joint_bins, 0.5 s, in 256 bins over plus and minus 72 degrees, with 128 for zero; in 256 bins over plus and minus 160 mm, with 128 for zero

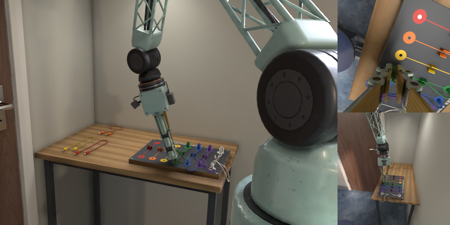R joints 43 45 117 -31 30 151, 428 -489 856, -29 -9 -95, 26 -96 1, 9. Torso joints 162. Base. Camera 85 531 1284, 32 -91 -25, -94 -34 3

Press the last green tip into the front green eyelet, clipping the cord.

128 129 128 127 127 129 0 128 128 128 128
